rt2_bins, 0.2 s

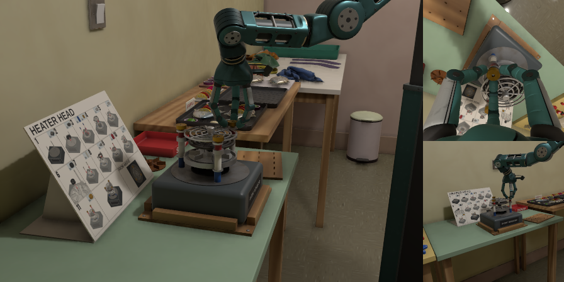R 466 -318 205, 0 0 -100, 84 54 0, 26, tips 0 -22 153, 19 11 153, -18 10 153. Base. Camera 1352 446 517, -69 -65 -30, -69 73 1

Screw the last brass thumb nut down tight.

0 128 128 128 129 128 206 199 128 127 128 129 128 128 127 129 128 128 128 128
